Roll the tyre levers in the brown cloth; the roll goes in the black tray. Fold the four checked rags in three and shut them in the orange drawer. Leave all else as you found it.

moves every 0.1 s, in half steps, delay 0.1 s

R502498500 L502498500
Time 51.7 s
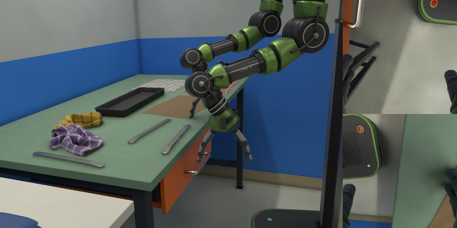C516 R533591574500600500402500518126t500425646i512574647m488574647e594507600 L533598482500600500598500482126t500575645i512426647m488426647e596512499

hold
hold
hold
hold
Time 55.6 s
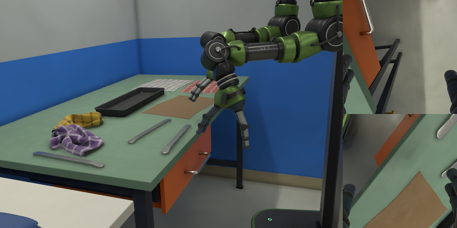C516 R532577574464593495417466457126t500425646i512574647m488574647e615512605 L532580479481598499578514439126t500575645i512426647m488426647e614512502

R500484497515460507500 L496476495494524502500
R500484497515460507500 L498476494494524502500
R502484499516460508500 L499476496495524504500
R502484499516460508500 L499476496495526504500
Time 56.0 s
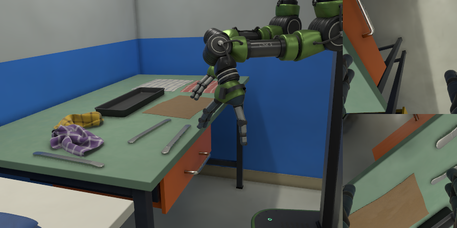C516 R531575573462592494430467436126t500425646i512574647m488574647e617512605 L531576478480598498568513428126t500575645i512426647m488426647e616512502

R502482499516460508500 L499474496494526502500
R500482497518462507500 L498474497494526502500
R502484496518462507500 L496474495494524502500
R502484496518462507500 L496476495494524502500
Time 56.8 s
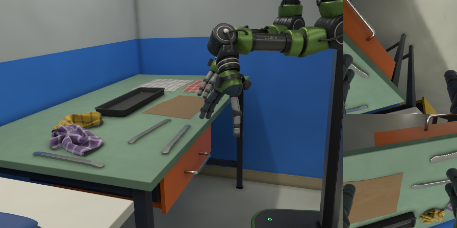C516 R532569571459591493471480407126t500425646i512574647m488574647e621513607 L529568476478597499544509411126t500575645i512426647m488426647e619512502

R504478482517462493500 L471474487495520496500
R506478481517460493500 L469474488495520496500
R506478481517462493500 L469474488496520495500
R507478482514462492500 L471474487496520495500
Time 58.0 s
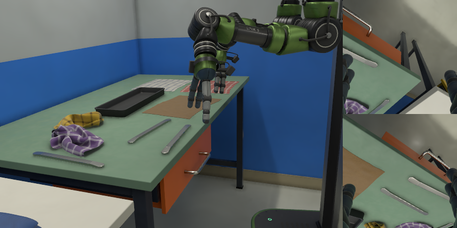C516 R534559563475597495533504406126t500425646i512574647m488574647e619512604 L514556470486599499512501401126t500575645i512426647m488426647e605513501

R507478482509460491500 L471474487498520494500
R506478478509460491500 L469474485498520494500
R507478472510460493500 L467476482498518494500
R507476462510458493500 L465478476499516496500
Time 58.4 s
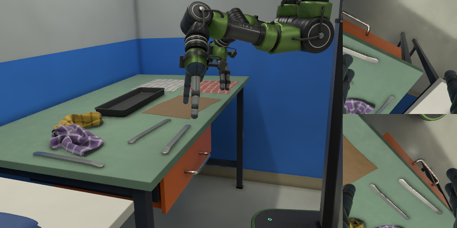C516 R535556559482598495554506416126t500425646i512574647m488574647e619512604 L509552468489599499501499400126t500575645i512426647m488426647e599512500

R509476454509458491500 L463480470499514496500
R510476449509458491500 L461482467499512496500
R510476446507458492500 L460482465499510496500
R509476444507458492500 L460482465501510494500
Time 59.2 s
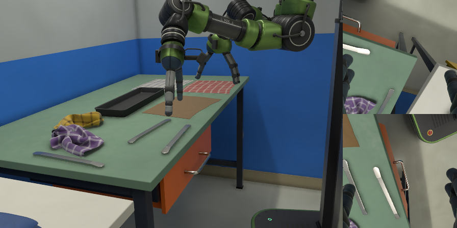C516 R537548543493600498587506451126t500425646i512574647m488574647e614511598 L496547457495600500486500401126t500575645i512426647m488426647e583510495

R510476449503460490500 L464482467499510496500
R510480456503466490500 L466484470499508496500
R507482462502470493500 L472486476499508496500
R506486474500478497500 L480490483
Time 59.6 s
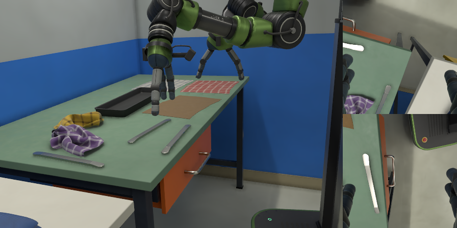C516 R538545535498600500596502472126t500425646i512574647m488574647e611510593 L489544451498600500480500402126t500575645i512426647m488426647e575507492

R504490482500486497500 L489492488500504497500
R504494492499492498500
L499496498
R503498500
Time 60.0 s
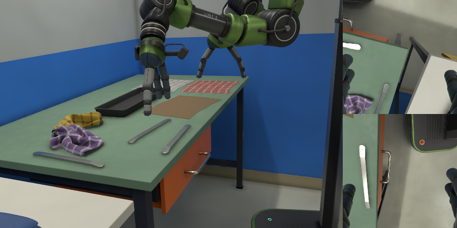C516 R539543531500600500598500482126t500425646i512574647m488574647e610510591 L486543449500600501477501403126t500575645i512426647m488426647e571506490

hold
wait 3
R505498504 L505496504
hold
hold
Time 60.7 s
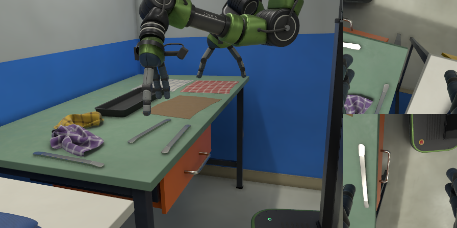C516 R539543531501600500598499482126t500425646i512574647m488574647e610510591 L486543448500600501477501403126t500575645i512426647m488426647e571506490

hold
hold
B501500499
B508504491
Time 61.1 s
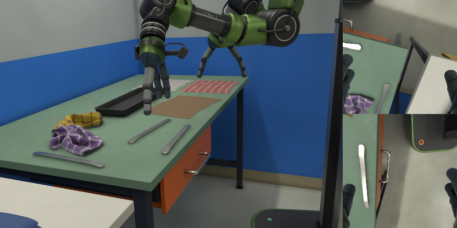C516 R539543531501600500598499482126t500425646i512574647m488574647e610510592 L486543449500600501477501403126t500575645i512426647m488426647e571506490

B520509476
B534515460
B543518450
B545519448
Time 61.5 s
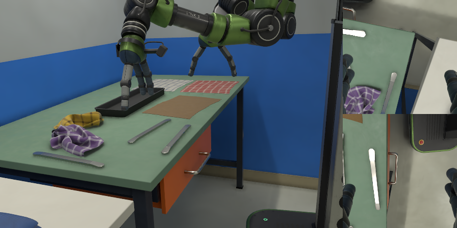C516 R529542536500600500597500474126t500425646i512574647m488574647e605510591 L469542459500600501469500405126t500575645i512426647m488426647e559506493

B540517453
B530513465
B516507481
hold
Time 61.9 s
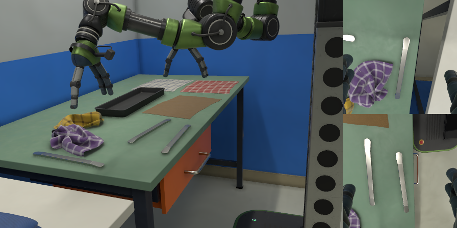C516 R508544546501600500593499463126t500425646i512574647m488574647e592510591 L439544477501600500458501409126t500575645i512426647m488426647e534506500

L517490499500500503500
hold
hold
hold
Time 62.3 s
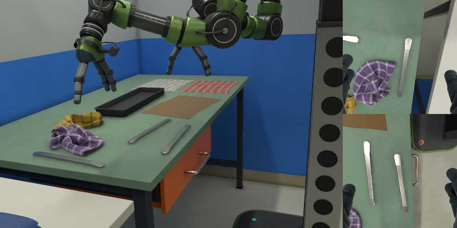C516 R512542546500600500593500463126t500425646i512574647m488574647e592510592 L443542477500600500458500409126t500575645i512426647m488426647e533506500

hold
hold
hold
hold
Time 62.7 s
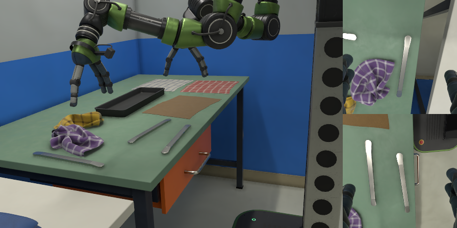C516 R509543547501600500593499462126t500425646i512574647m488574647e591510591 L440543477500600500458500409126t500575645i512426647m488426647e533506500

hold
hold
hold
hold
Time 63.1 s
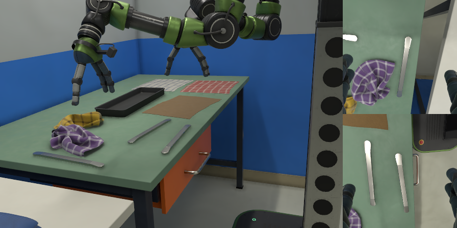C516 R510543547501600500593499462126t500425646i512574647m488574647e592510591 L441543477500600500458500409126t500575645i512426647m488426647e533506500

R503504503 L503502503
R504514501e500516500 L504514501e500516500
R504532501e500534500 L504530501e500534500
R504550501e499550499 L504550501e499550499
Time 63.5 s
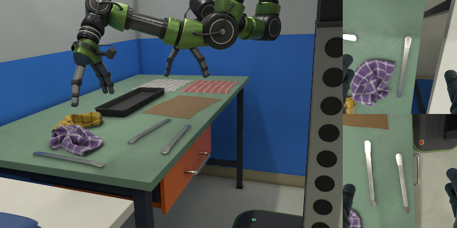C516 R510544547501600500593499462126t500425646i512574647m488574647e592510592 L441545477500600500458500409126t500575645i512426647m488426647e533506500

R503564500e500556500 L503564500e500556500
R501564501e500556500 L501562501e500556500
R501562501e500556500 L501560501e500556500
R501554501e500556500 L501554501e499556499
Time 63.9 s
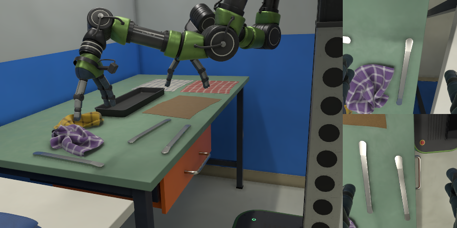C516 R510555547501600500593499462126t500425646i512574647m488574647e592519592 L441555477500600500458500409126t500575645i512426647m488426647e533515500

R504554501e499556499 L504554501e499556499
R503554500e499556499 L504554501e499556499
R503556500e499556499 L503554500e499556499
R501554501e499556499 L501552501e497556500
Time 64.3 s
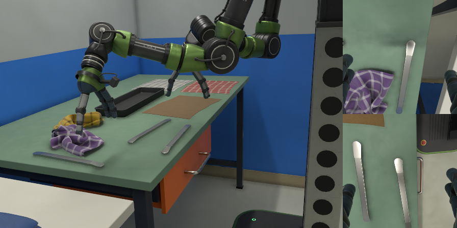C516 R510564547501600500593499462126t500425646i512574647m488574647e592528592 L441564477500600500458500409126t500575645i512426647m488426647e533524500

R501548501e499556499 L501548501e497554500
R501538501e497552497 L501536501e496550499
hold
hold
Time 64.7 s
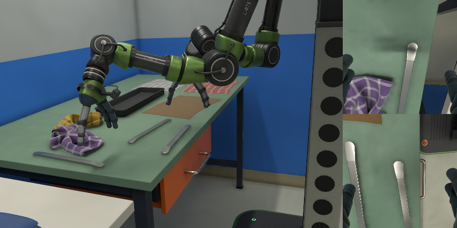C516 R510572547501600500593499463126t500425646i512574647m488574647e592537592 L441572477500600500458500409126t500575645i512426647m488426647e533533500

L503500500
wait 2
E508502
E532508
E565517
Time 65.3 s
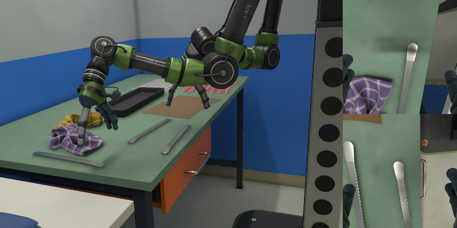C516 R510572547501600500593499462126t500425646i512574647m488574647e592539591 L441572477500600500458500409126t500575645i512426647m488426647e533535500

E594524
E609527
E602526
E576519
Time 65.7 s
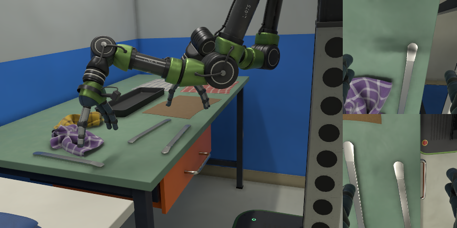C516 R510572547501600500593499462126t500425646i512574647m488574647e592539591 L441572477500600500458500409126t500575645i512426647m488426647e533535500

hold
hold
hold
hold
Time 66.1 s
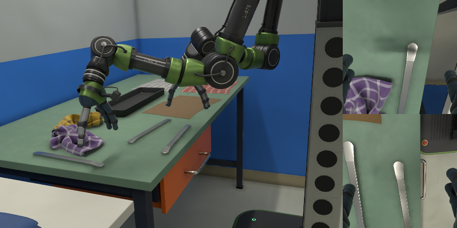C516 R510572547501600500593499462126t500425646i512574647m488574647e592539591 L441572477500600500458500409126t500575645i512426647m488426647e533535500

hold
L502498501
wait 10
R501500498t500508500i500492500m500492500
R500500492t500512500i500488500m500488500
R495502481t500511500i500489500m500489500
R491504471500498500500t500510499i500490499m500490499
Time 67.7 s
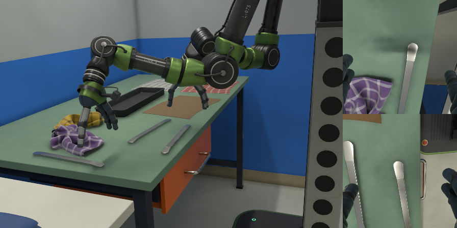C516 R510572546501600500593499462116t500432646i512566647m488566647e591539591 L441572477500600500458500409126t500575645i512426647m488426647e533535500

R488506458t500511500i500489500m500489500
R483506449500496500500t500511500i500489500m500489500
R481506441t500512500i500488500m500488500
R478508437499496502500t500511497i500489496m500489496
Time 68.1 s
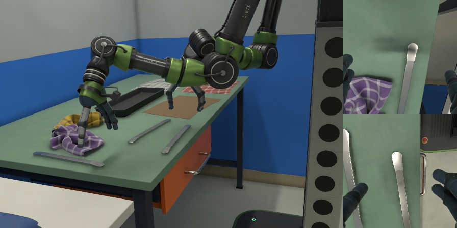C516 R507573540501600500593499463089t500446646i512553647m488553647e588537587 L441572477500600500458500409126t500575645i512426647m488426647e533535500

R478508437499496502500t500511492i500489491m500489491
R479508439500496502500t500513485i500487485m500487485
R483508449t500512487i500488488m500488488
R490506467500498500500t500511492i500489493m500489493
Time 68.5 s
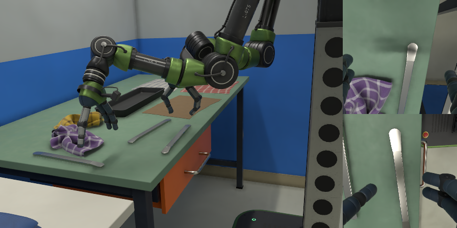C516 R503575529500600500594500466053t500464635i512534635m488534635e582534579 L441572477500600500458500409126t500575645i512426647m488426647e533535500

Rt500501500i500501500m500501500
Rt500509495i500493497m500493497
Rt500503499i500498499m500498499
Rt500509496i500493497m500493497
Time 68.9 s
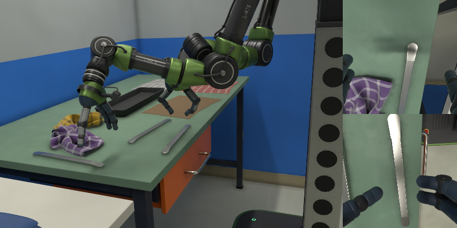C516 R502576526500600500594500466041t500471630i512529632m488529632e581533578 L441572477500600500458500409126t500575645i512426647m488426647e533535500

Rt500501501i500498500m500498500
Rt500504499i500497499m500497499
Rt500508497i500494498m500494498
Rt500511494i500491497m500491497
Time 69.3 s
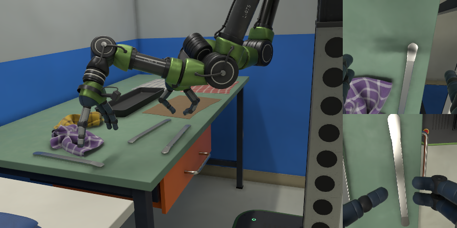C516 R502576526500600500594500466030t500477628i512523630m488523630e581533578 L441572477500600500458500409126t500575645i512426647m488426647e533535500

Rt500508496i500493498m500493498
hold
Rt500500501i500499500m500499500
hold
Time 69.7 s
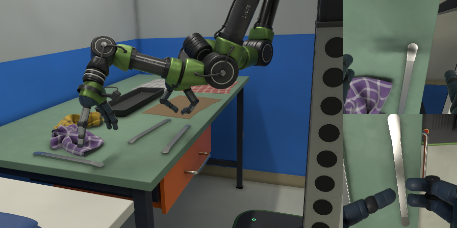C516 R502576526500600500594500466012t500486624i512515627m488515627e581533578 L441572477500600500458500409126t500575645i512426647m488426647e533535500

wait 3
Rt500490505i500508503m500508503
Rt500489505i500509503m500509503
Ri500507503m500507503
Lt500497500i500503500m500503500
R502500500 L506498499t500489500i500511500m500511500
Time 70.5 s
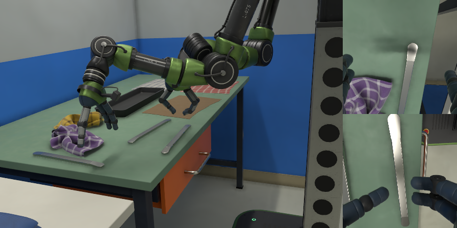C516 R502576526500600500594500466029t500476629i512523630m488523630e581533578 L441572477500600500458500409126t500575645i512426647m488426647e533535500

R501502498 L507498494t500488500i500512500m500512500
R501504496 L515496484t500489500i500511500m500511500
R501508494 L519494475500498500500t500489500i500511500m500511500
R500512490 L528494462500496500500t500489500i500511500m500511500
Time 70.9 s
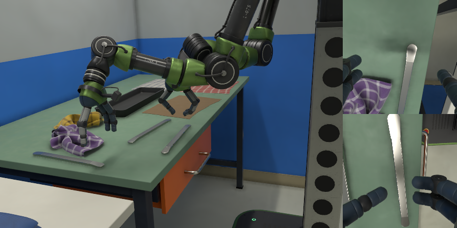C516 R502576525500600500594500466031t500475629i512523631m488523631e581533578 L442572476500600500458500409106t500563646i512439647m488439647e533535500

R499516488499498502500 L534492453t500489500i500511500m500511500
R497520486 L540492445500496500500t500489499i500511498m500511498
R497524486 L541494442500496500500t500489495i500511494m500511494
R496528484 L543494442500494500500t500488490i500512489m500512489
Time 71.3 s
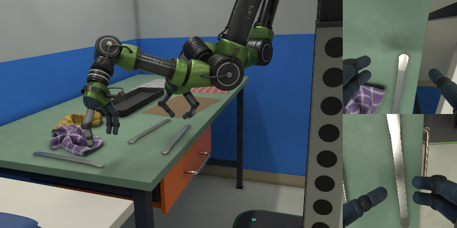C516 R501579523500600500594500467031t500475629i512523631m488523631e580532577 L446572469500600501459501409079t500549646i512452646m488452646e537536498

R496532483 L543494442498494500500t500487485i500513486m500513486
R496536483 L543492442498494500500t500489489i500511490m500511490
R496538483 L541492442498494500500t500490494i500510495m500510495
R496536484 L539492447500494500500t500499499i500500499m500500499
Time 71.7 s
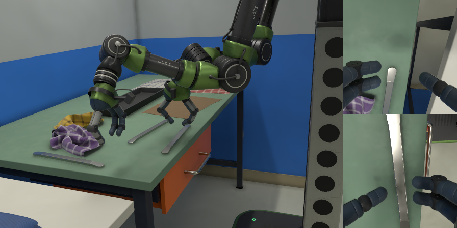C516 R500584521500600500594500467031t500475629i512523631m488523631e579531575 L453571460500600500462500407046t500533632i512469632m488469632e541537497

R497532486 L534496455t500497499i500502499m500502499
R498522490 L525496467500496500500t500495497i500504498m500504498
R499516494 L518496479t500488495i500509497m500509497
L512496489t500499500i500501500m500501500
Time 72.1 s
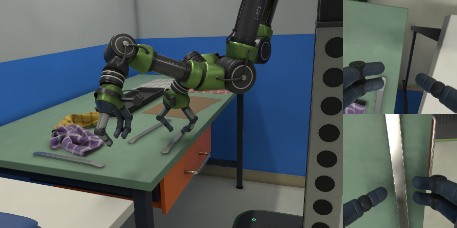C516 R499590518500600500594500467031t500475629i512523631m488523631e577530573 L458570452500600501465500406037t500527629i512473630m488473630e543538495

Lt500496499i500503500m500503500
Lt500503502i500498501m500498501
Li500499501m500499501
hold
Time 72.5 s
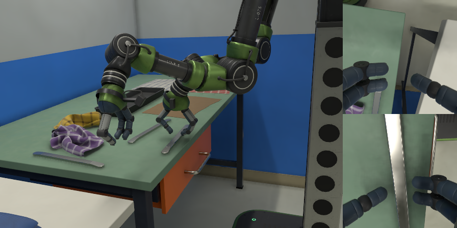C516 R499591518500600500594500467031t500475629i512523631m488523631e577530573 L460570450500600500465500406029t500523628i512477630m488477630e544538495

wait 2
R502500501
R502502501
R502504501
R502504501
R502504501
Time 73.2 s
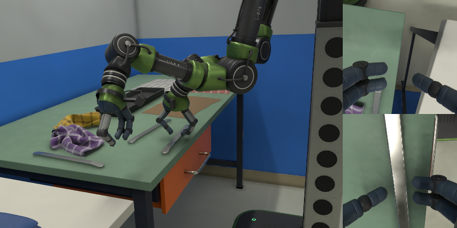C516 R499592518500600500594500467031t500475629i512523631m488523631e577530573 L460570450500600500465500406031t500524629i512476631m488476631e544538495

R502504501
R502504501
R502504500
R502504500
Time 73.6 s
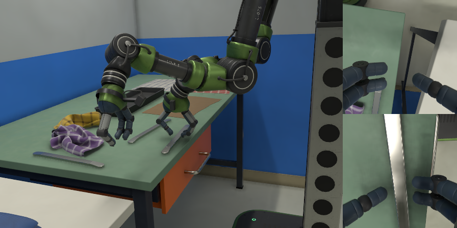C516 R499593518500600500594500467031t500475629i512523631m488523631e577530573 L460570450500600500465500406031t500524629i512476631m488476631e544538495

R502504500
R502504501
R502504501
R502504501
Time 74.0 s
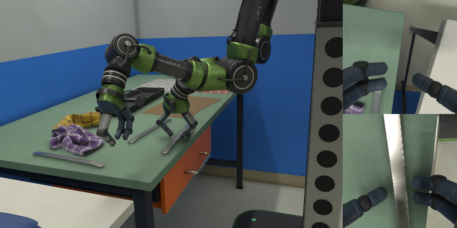C516 R499593518500600500594500467031t500475629i512523631m488523631e577530573 L460570450500600500465500406031t500524629i512476631m488476631e544538495

R502506501
hold
R502504501
R502504501
